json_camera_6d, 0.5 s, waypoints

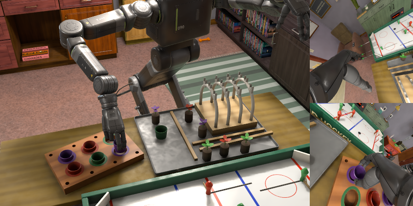R -133 146 1366, 3 82 57, 27 55 -79, 43, tips 16 17 124, 24 75 126, 6 74 125, -10 42 56, -22 42 51. L 485 -255 1296, 2 81 58, -50 -50 71, 96, tips 15 12 123, 21 -106 124, 4 -106 125, -13 -107 122, -28 -104 102. Base. Camera 979, -2 -82 -58
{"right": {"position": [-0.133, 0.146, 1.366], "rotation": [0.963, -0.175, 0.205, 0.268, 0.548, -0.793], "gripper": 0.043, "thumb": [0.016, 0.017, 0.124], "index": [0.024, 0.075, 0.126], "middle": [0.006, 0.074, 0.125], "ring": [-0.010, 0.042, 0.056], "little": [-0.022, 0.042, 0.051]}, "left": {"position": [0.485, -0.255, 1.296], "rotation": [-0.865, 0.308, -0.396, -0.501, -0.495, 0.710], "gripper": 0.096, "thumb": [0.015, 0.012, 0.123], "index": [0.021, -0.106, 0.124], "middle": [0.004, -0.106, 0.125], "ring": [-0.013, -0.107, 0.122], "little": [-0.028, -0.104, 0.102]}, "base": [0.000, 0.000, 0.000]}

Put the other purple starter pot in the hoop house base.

{"right": {"position": [-0.133, 0.167, 1.379], "rotation": [0.963, -0.174, 0.206, 0.268, 0.548, -0.792], "gripper": 0.028, "thumb": [0.017, 0.030, 0.122], "index": [0.023, 0.067, 0.124], "middle": [0.006, 0.068, 0.123], "ring": [-0.010, 0.042, 0.056], "little": [-0.022, 0.042, 0.051]}, "left": {"position": [0.485, -0.254, 1.296], "rotation": [-0.865, 0.308, -0.396, -0.501, -0.495, 0.710], "gripper": 0.096, "thumb": [0.015, 0.012, 0.123], "index": [0.021, -0.106, 0.124], "middle": [0.004, -0.106, 0.125], "ring": [-0.013, -0.107, 0.122], "little": [-0.028, -0.104, 0.102]}, "base": [0.000, 0.000, 0.000]}
